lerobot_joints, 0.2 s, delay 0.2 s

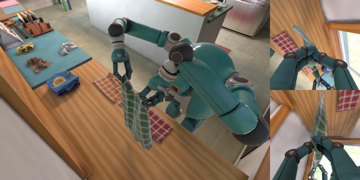R joints 94 69 -52 105 -64 69 58, 452 -74 1213, 19 64 -74, -97 3 -23, 0, tips 0 -4 146, 12 2 146, -12 6 148. L joints 108 61 -51 100 -80 102 53, 450 126 1262, 36 -15 -92, 89 -24 39, 0, tips 0 3 142, 12 -5 145, -12 -5 145. Torso joints 488. Base. Camera 677 438 1761, -33 -58 -74, -87 49 0
{"right_j1.pos": 93.6, "right_j2.pos": 68.6, "right_j3.pos": -52.1, "right_j4.pos": 104.6, "right_j5.pos": -63.6, "right_j6.pos": 68.9, "right_j7.pos": 58.4, "right_grip.pos": 0, "right_thumb_x.pos": 0.0, "right_thumb_y.pos": -4.5, "right_thumb_z.pos": 146.0, "right_index_x.pos": 11.5, "right_index_y.pos": 2.4, "right_index_z.pos": 146.2, "right_middle_x.pos": -11.5, "right_middle_y.pos": 5.8, "right_middle_z.pos": 147.8, "left_j1.pos": 107.9, "left_j2.pos": 60.7, "left_j3.pos": -50.9, "left_j4.pos": 100.0, "left_j5.pos": -79.8, "left_j6.pos": 101.7, "left_j7.pos": 52.5, "left_grip.pos": 0, "left_thumb_x.pos": 0.0, "left_thumb_y.pos": 2.7, "left_thumb_z.pos": 141.6, "left_index_x.pos": 11.5, "left_index_y.pos": -5.0, "left_index_z.pos": 144.9, "left_middle_x.pos": -11.5, "left_middle_y.pos": -5.4, "left_middle_z.pos": 145.1, "t1.pos": 487.9, "forward.pos": 0.0, "left.pos": 0.0, "turn_left.pos": 0.0}

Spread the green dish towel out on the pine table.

{"right_j1.pos": 102.7, "right_j2.pos": 69.3, "right_j3.pos": -56.3, "right_j4.pos": 106.3, "right_j5.pos": -69.7, "right_j6.pos": 74.8, "right_j7.pos": 65.8, "right_grip.pos": 0, "right_thumb_x.pos": 0.0, "right_thumb_y.pos": 26.6, "right_thumb_z.pos": 124.5, "right_index_x.pos": 11.5, "right_index_y.pos": -20.9, "right_index_z.pos": 132.4, "right_middle_x.pos": -11.5, "right_middle_y.pos": -22.0, "right_middle_z.pos": 132.0, "left_j1.pos": 106.2, "left_j2.pos": 62.2, "left_j3.pos": -52.4, "left_j4.pos": 101.9, "left_j5.pos": -80.6, "left_j6.pos": 101.4, "left_j7.pos": 60.9, "left_grip.pos": 0, "left_thumb_x.pos": 0.0, "left_thumb_y.pos": -16.9, "left_thumb_z.pos": 129.3, "left_index_x.pos": 11.5, "left_index_y.pos": 13.3, "left_index_z.pos": 134.7, "left_middle_x.pos": -11.5, "left_middle_y.pos": 12.9, "left_middle_z.pos": 134.7, "t1.pos": 488.8, "forward.pos": 0.0, "left.pos": 0.2, "turn_left.pos": 0.0}
